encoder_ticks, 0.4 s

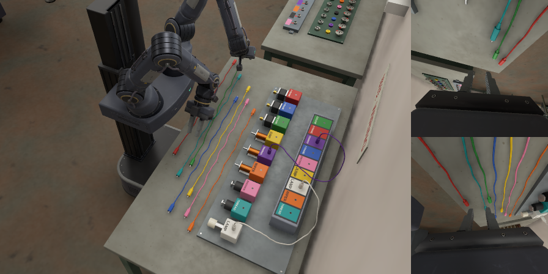R joints -19 38 11 125 -58 72 -3, 327 -195 92, -1 -61 -79, 98 -14 10, 28. L joints -20 27 -16 126 -66 57 -22, 356 320 105, 1 61 -79, -98 -13 -12, 28. Torso joints 518. Base. Camera 762 -991 1262, -26 54 -80, 90 43 0
1835,2485,2171,3466,1389,2872,2013,28,1825,2361,1862,3487,1297,2700,1795,28,518,0,0,2048

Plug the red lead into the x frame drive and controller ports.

1813,2565,2129,3555,1320,2880,2077,28,1796,2477,1828,3617,1145,2697,1975,28,518,0,0,2048
